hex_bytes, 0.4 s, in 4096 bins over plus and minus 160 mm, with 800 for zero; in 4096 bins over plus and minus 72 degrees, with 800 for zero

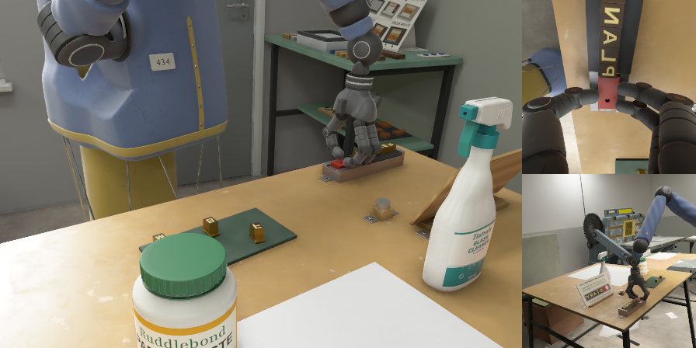R 213 420 1017, -6 100 -4, 54 0 -84, 25, tips 0 -26 159, 15 21 160, -15 21 160. Base. Camera 456, 1 41 91, 100 -2 0

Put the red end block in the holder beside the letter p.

800800800800800800C7B8007A280880085B80E80084E801800800800
